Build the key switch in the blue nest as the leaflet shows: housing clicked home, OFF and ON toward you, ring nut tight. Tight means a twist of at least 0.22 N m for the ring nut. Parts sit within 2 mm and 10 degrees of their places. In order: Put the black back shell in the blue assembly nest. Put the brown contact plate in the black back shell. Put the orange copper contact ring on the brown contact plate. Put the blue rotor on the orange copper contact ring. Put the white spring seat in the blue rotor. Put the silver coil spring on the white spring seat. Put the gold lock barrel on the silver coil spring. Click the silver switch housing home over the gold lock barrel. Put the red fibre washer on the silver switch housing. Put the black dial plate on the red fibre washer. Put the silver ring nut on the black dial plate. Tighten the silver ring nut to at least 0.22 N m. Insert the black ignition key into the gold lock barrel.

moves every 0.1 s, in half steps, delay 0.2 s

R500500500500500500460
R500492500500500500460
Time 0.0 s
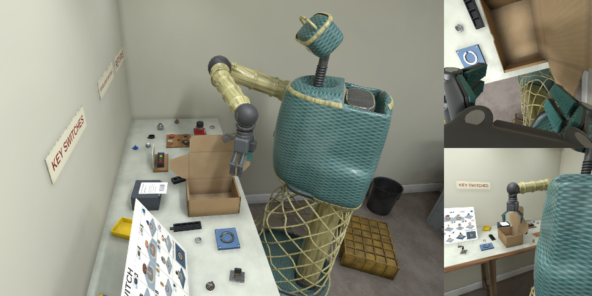C531 R527659486500600500539500592112e501590602

R500480500500500500460
R500456500500500500469
R500430500
R500408500
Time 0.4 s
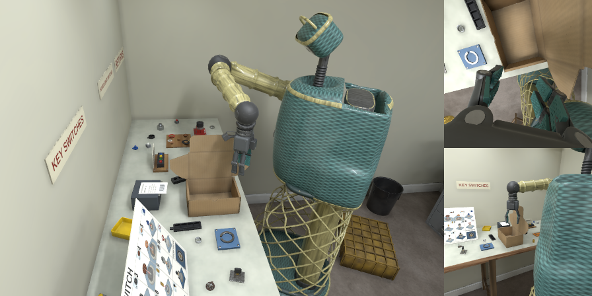C531 R526655486500600500539500592056e502588603

R502398500
R502396500
R500394500
R500402498
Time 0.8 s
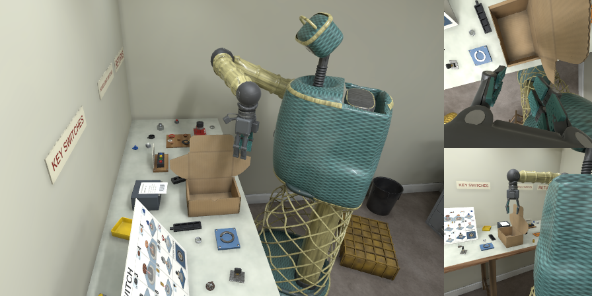C531 R527636486500600500539500592056e504581604

R500418498e532434503
R500440500e534432505
R500460500e522458502
R500480500
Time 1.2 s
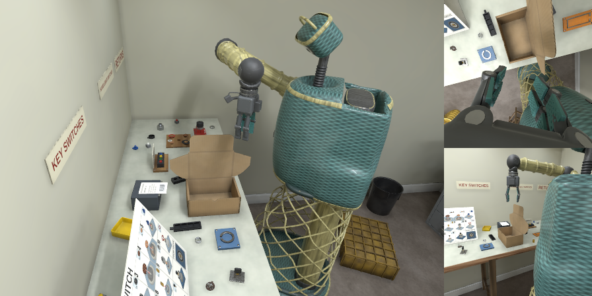C531 R526617486500600500539500592056e510570604

R498494500
hold
hold
hold
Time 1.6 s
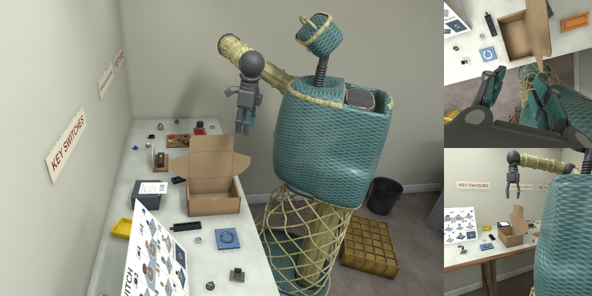C531 R526613486500600500539500592056e512564605

hold
R498500500
R496500500498502502500
R488500499496504504500
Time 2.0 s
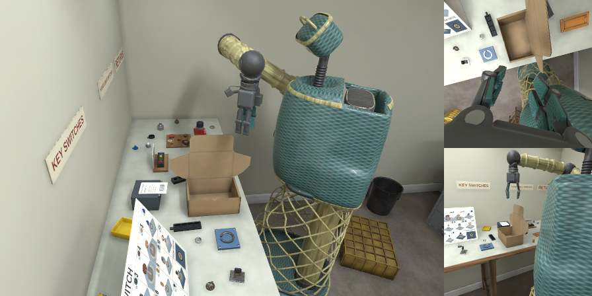C531 R526613486500600500539500592056e512564605

R480502498493504505500
R470504497491506507500
R462504496489508509500
R454504498487510511500
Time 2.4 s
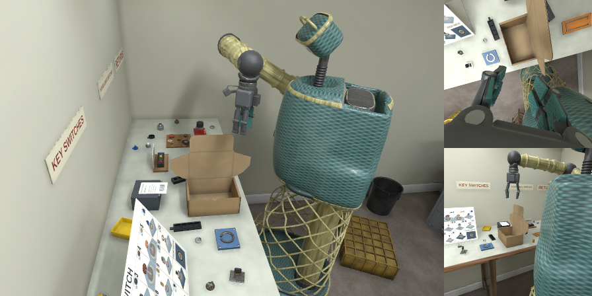C531 R522614485496600495542506591056e512565607

R448502499485512513500
R440502500483512514500
R430500501480512516500
R421500503478514520500
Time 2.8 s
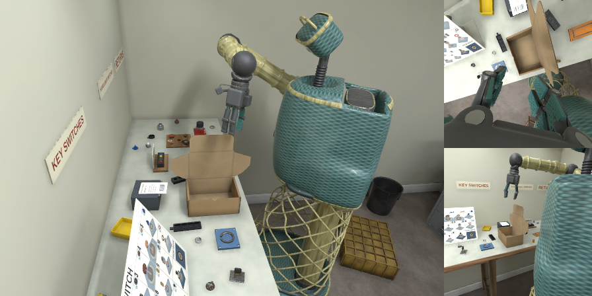C531 R511614485487598485548519585056e512566613

R417496506476514522500
R413492510474514524500
R406490515472514523500
R402486519469512525500
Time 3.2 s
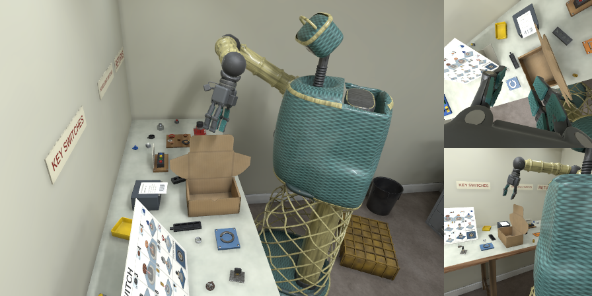C531 R493614486470591471552541575056e512568622

R399484525471512527500e508514563
R403480529471510529500e512512563
R406476535469508529500e512518567
R408476541469504529500e513522572
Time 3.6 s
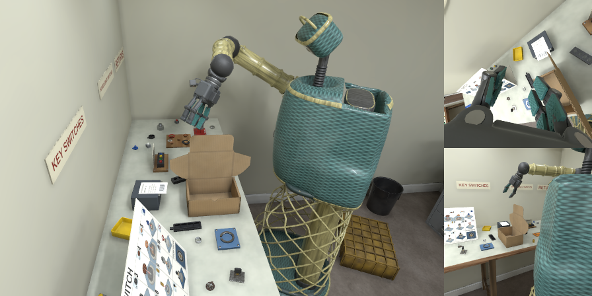C531 R472610491451576457548565560056e514572635

R411476548471502531500e515524572
R421476553473500532500e517528572
R430478556475496532500e521528572
R440482559477494530500e523530573
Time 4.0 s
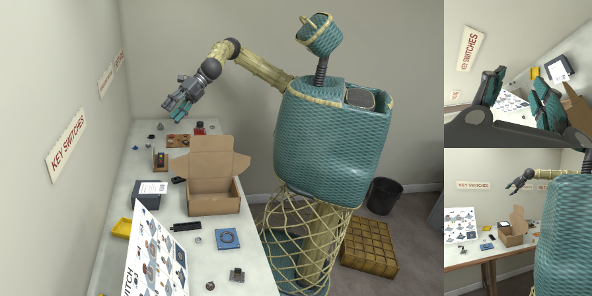C531 R453605501436553444532584543056e517577650

R452486558481490530500e524530569
R467490549489486533500e525520559
R485490529500480538500e522504540
R504488502510476543500e518486518
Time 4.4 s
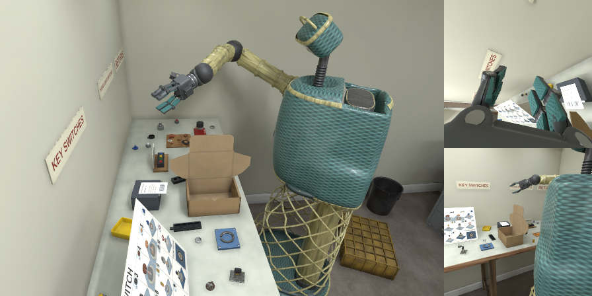C531 R443602513431529434509594533056e522582664

R516488479520474546500e512470497
R523494468526472547500e511458485
R519504466526468541500e512448477
R508522477522466524500e510454477
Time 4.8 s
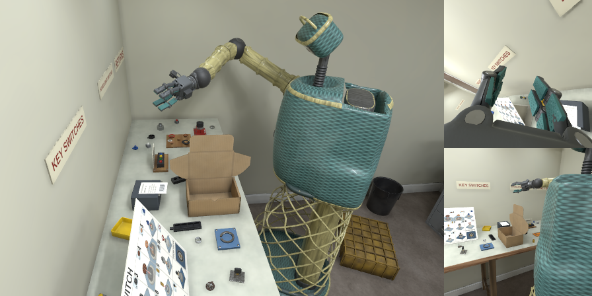C531 R445600510438517423471586542056e525576665

R497534492519466508500e510458479
R489546507518470496500
R486552521523476488500
R485556533526478484500e512462479
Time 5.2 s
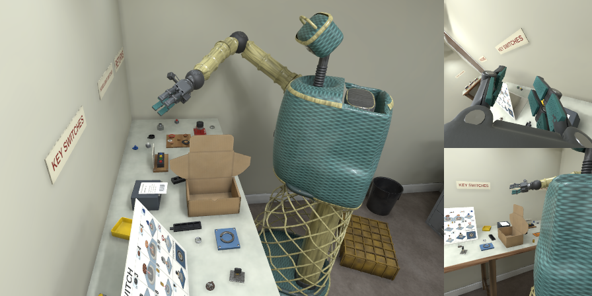C531 R446606508454522414452576545056e527569661

R486558543530482485500e510468481
R485564557534486483500e510470481
R483560569536490481500e512466479
R483558577538492480500e512466477
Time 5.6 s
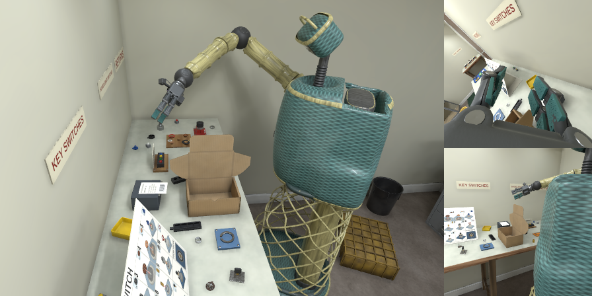C531 R443618515470543415453571552056e529562658

R482554585540496480500e512466477
R481548595540500480500e512468479
R482542601540504480500e512470479
R484534603540508482500e512472479
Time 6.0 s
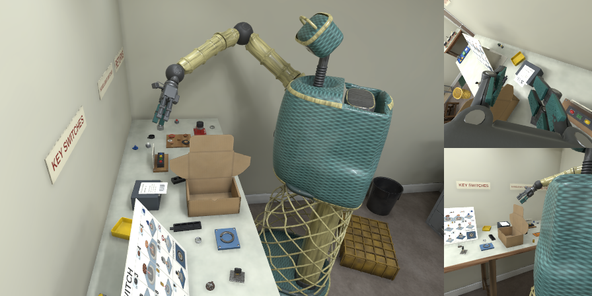C531 R439631533482568429460561568056e531556654

R486528603542510484500e510474481
R486518605540510484500e510474481
R486510603538512485500e510476481
R489506597535514487500e510480483
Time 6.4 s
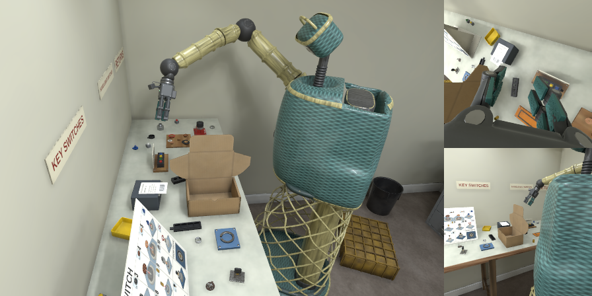C531 R435638559491589455473541587056e534550650

R493500592533514489500e508480483
R494496584531514491500e507482485
R495492576527514493500e505484484
R498490566525512492500e505488486
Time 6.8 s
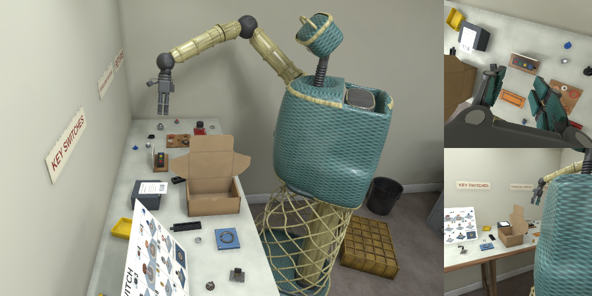C531 R434639580495598479486520597056e536546648

R498490558521510494500e503490488
R500490546516508496500e503492490
R498490538514508497500e503492492
R500492526510506497500e501494494
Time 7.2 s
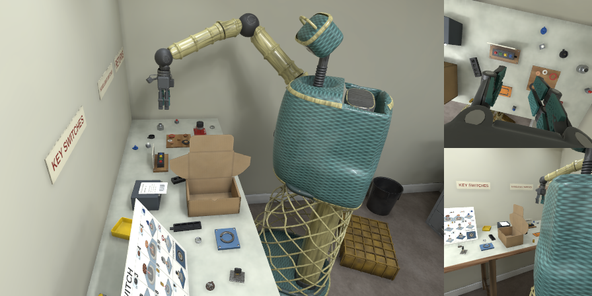C531 R433637593499600494494506600056e537544646

R500496516506504499500e501496494
R501498508504502498500e500498496
hold
hold
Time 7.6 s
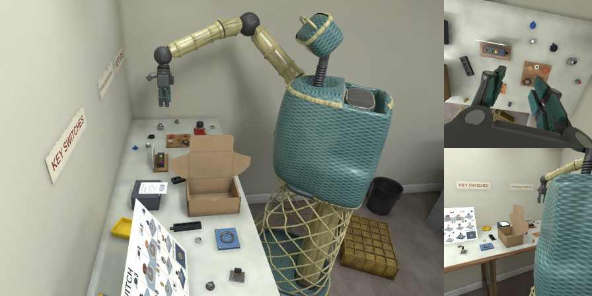C531 R433636598500600500498500600056e537543645

hold
hold
R493508505500500500510
R487520515
R475540530
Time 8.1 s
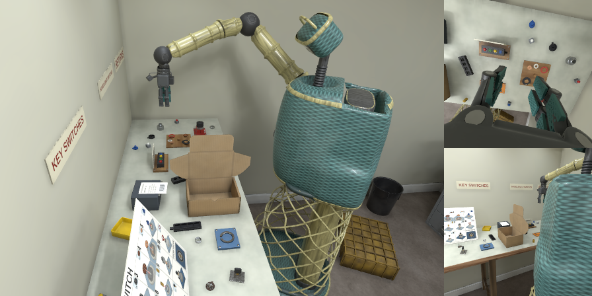C531 R433636598500600500498500600058e537544645

R462556543
R452574556e464558521
R444584565500500502500e460568524
R441592571e458574522
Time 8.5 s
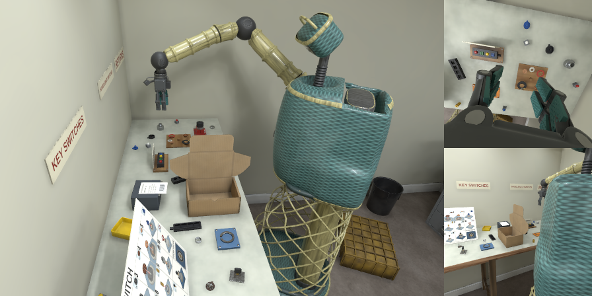C531 R425647607501600500498500600066e531552648

R441590571e456576516
R441590569e457582512
R441590567e459584510
R448590561
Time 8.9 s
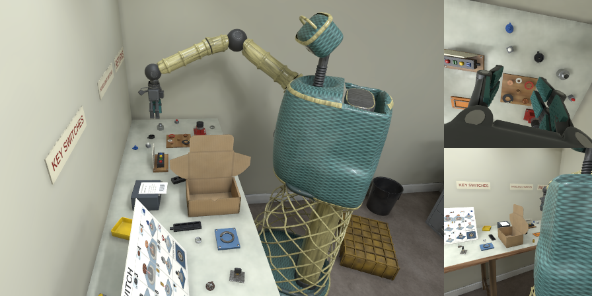C531 R414664620501600500498500600066e524565651

R455586552
R469576535
R480560522
R491542511
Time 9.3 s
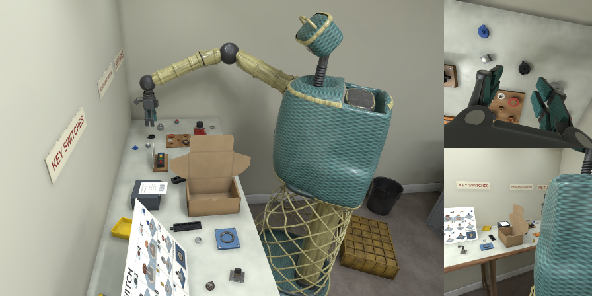C531 R403686633501600500498500600066e514586652

R498526502
R500512498
R500504498
R500500500
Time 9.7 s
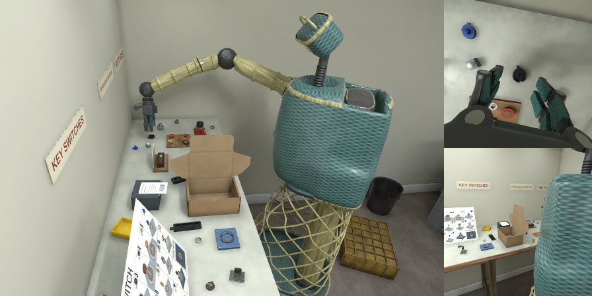C531 R402692635500600500498500600066e512590652

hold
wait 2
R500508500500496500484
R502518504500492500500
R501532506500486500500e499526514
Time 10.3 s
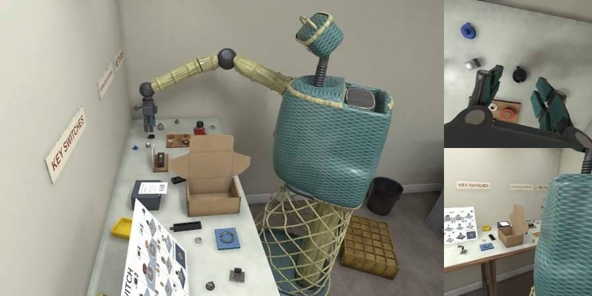C531 R402692635500600500498500600066e512590652

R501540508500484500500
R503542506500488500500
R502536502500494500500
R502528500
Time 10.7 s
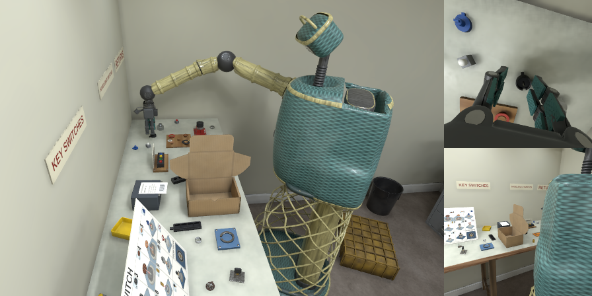C531 R402700636500600500488500599050e511596654

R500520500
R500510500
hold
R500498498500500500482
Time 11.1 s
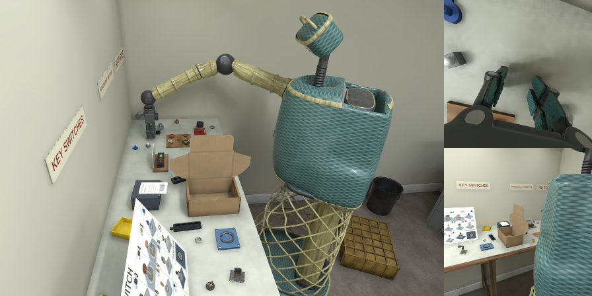C531 R402705636500600500486500599050e511599654

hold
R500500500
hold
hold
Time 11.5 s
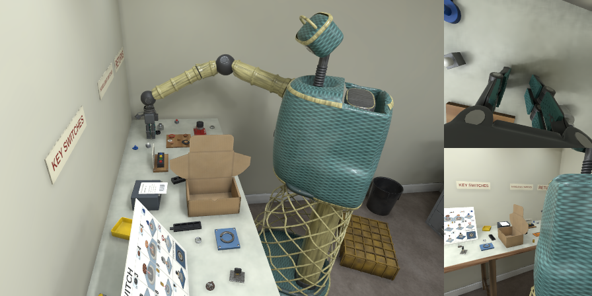C531 R402705636500600500486500599032e510599653

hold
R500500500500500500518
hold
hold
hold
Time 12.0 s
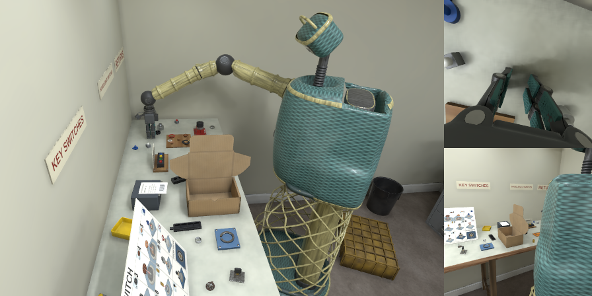C531 R402706636500600500486500599042e510599654

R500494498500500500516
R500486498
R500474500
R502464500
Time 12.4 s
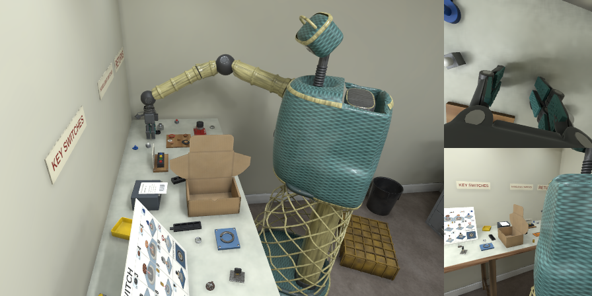C531 R402704636500600500486500599066e511598653

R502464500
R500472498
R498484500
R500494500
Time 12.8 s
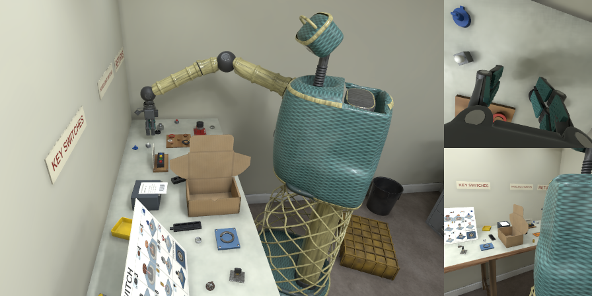C531 R402697636500600500486500599066e512594654

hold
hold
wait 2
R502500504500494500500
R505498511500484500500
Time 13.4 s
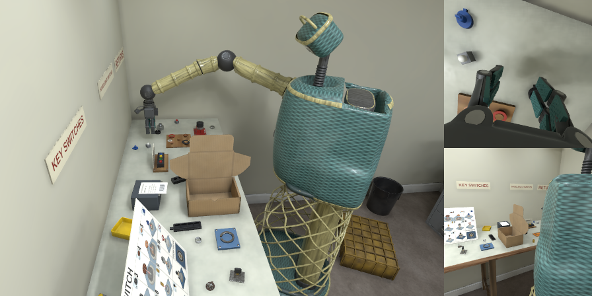C531 R402697636500600500486500599066e512593654

R508498519500468500500e512506525
R511496527500454500500e515508534
R513498533500444500500e517506534
R515496534500436500500e519506536
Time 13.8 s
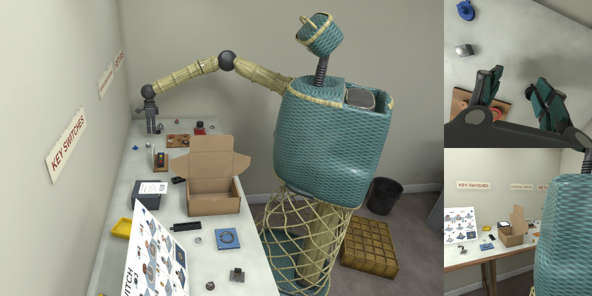C531 R404696639500600500470500595066e514594658

R515496534500434500500e520508538
R515496534500438500500
R513496531500446500500
R510498525500456500500
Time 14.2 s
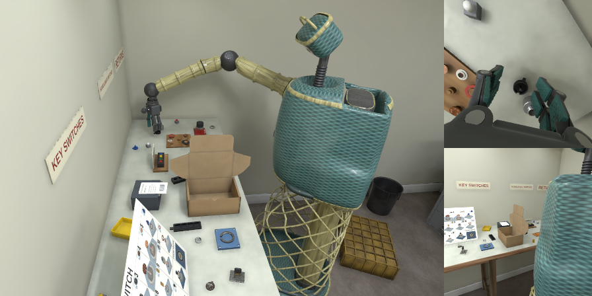C531 R407696647500600500430500571066e518596666

R506498517500470500500
R505498511500482500500
R504498504
hold
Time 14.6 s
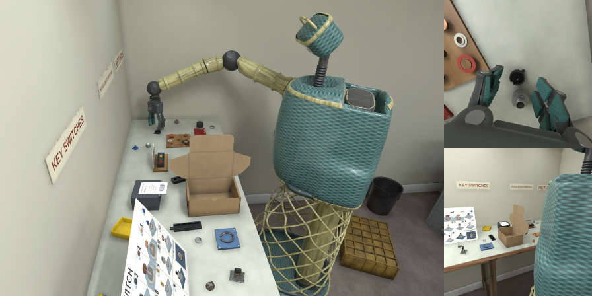C531 R409695651500600500413500550066e520596669

R500500500
hold
hold
hold
R500512498500498500484
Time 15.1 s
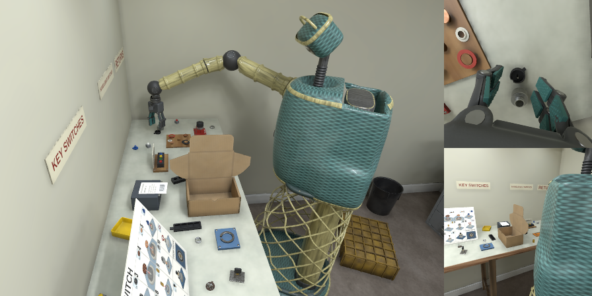C531 R409695652500600500412500547066e520596670

R500524498
R500536498
R500538500e492526501
R500534498e496526504
R500524500
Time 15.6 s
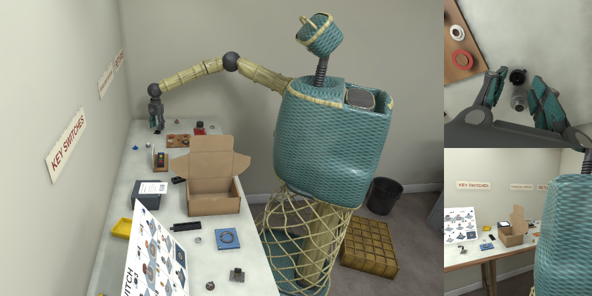C531 R409701652500600500411500546050e519600669

R500512498
R500502498
hold
R502500500500500500482
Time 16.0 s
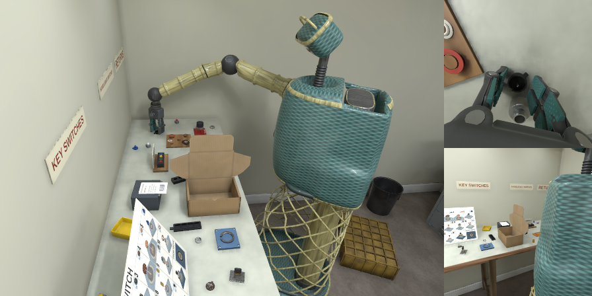C531 R409705652500600499411500546050e518602670

R500500500
hold
hold
hold
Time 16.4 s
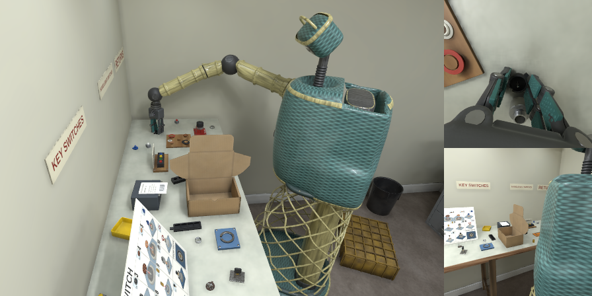C531 R409705652500600499411500546035e518602670

R500500500500500500495
hold
hold
R500490500
R500480500
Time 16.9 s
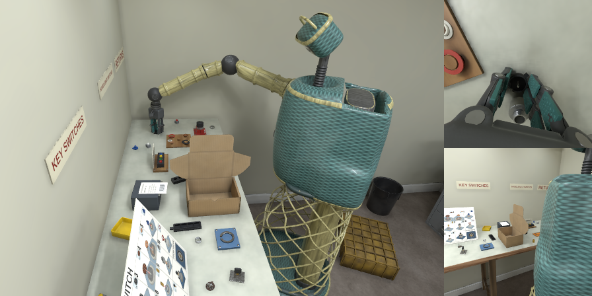C531 R409706652500600499411500546035e518602670

R502464498500502500500
R502450498500506500500
R500424500500510500500
R500400500500514500500e516448500
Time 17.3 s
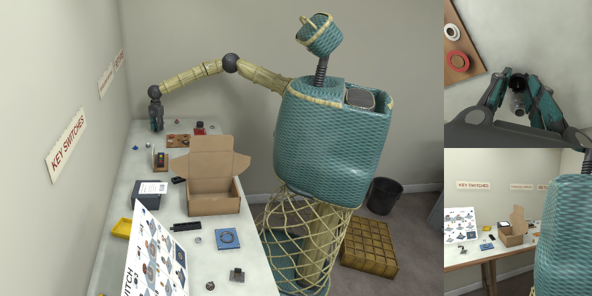C531 R409700652500600499412500547035e519600670

R500386500500518500500e518444498
R500386500500518498500e517444492
R500402500500514498500e515452491
R500424498500510500500e511464493
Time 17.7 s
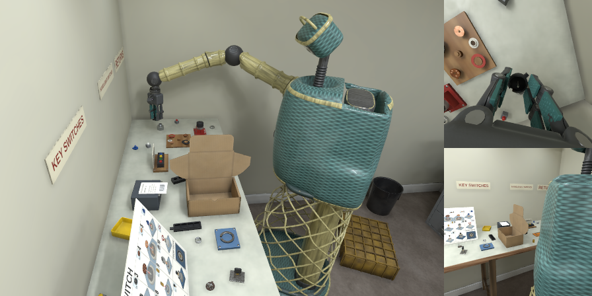C531 R409679652499600500418500557035e523589669

R500450500500508500500e507478495
R500468500
R500486500
hold
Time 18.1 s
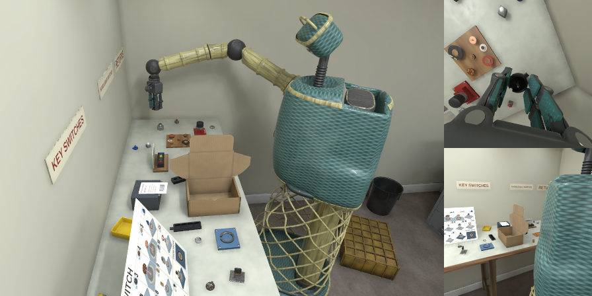C531 R409664652500600500422500563035e525581668

hold
B500500501
B497500507
B493500519
R501498494 B488500534
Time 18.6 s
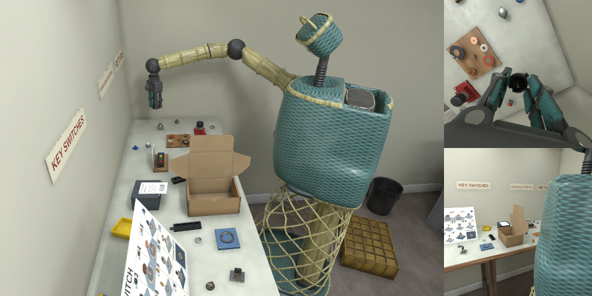C531 R408663651500600499421500562035e525580667

R499498492 B484499547
R499498492 B480499558
R499498494 B477499566
R500498498 B475498571
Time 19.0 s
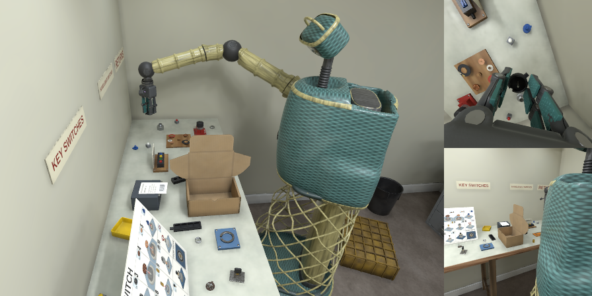C531 R403663625500600499415500553035e518580657

B473498575
R500500496 B473498574
B474498571
B476498567
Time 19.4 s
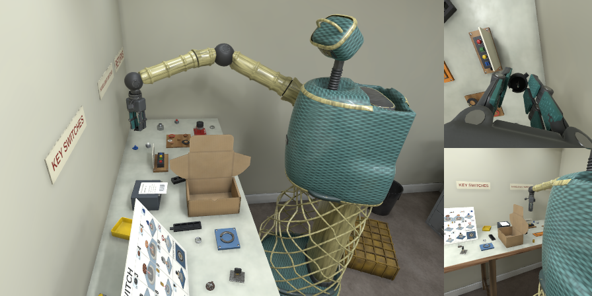C531 R401663573500600500406500534035e507580629

B479499558
R500500502 B483499547
B487499536
R500500504 B492500523
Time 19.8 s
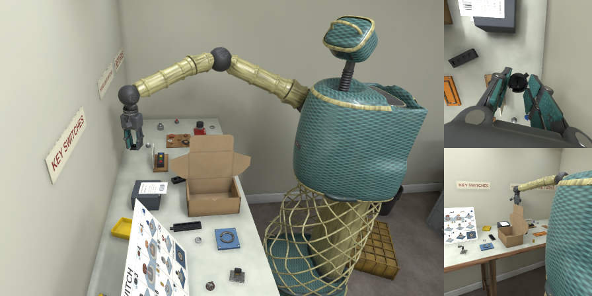C531 R410663524500600500401500514035e502580597

R500500504
R499500506
hold
hold
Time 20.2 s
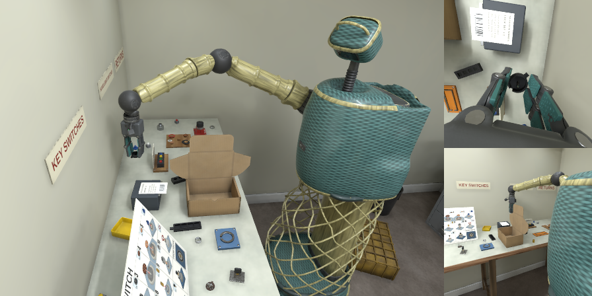C531 R413663516500600500400500510035e501580592

hold
hold
hold
hold
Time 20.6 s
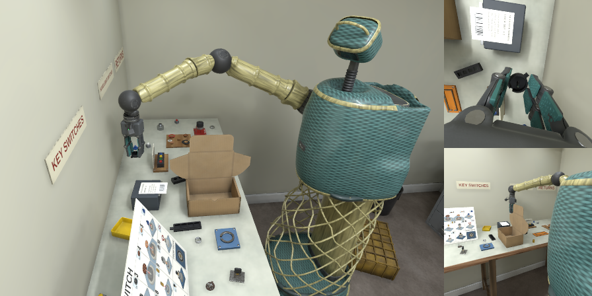C531 R413663515500600500400500510035e501580592

hold
R502500496
R507502489500502500500
R514506475500504500500
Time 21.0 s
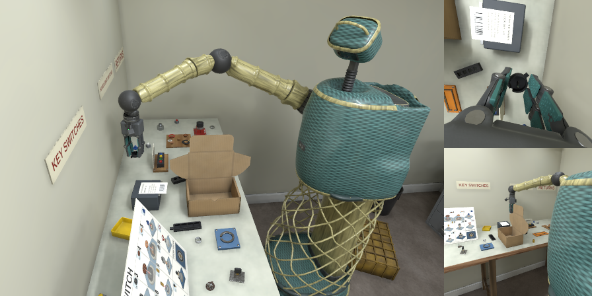C531 R413663515500600500400500510035e501580592

R527510450502506500500
R541514426502510500500
R559518405500514500500e507490452
R574520397500518500500e509490451
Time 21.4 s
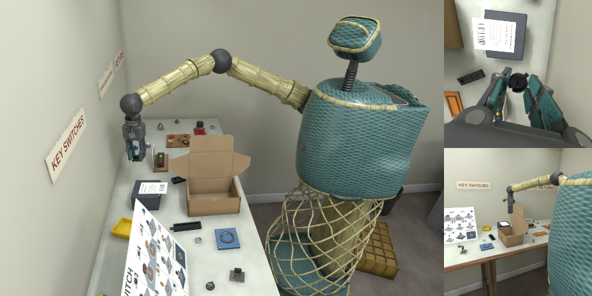C531 R418666506500600500401500515035e502578586

R586518400500520500500
R593514406498520500500
R599510411498520500500
R606506420500522500500e524466456
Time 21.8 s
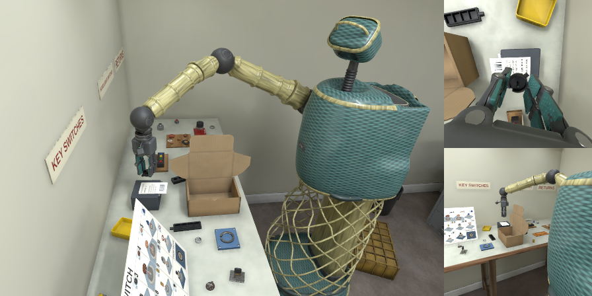C531 R433669487500600501404500527035e504576577

R611504428500522500500
R613500432498522498500
R617498435498522498500
R619500437500522498500e537460453
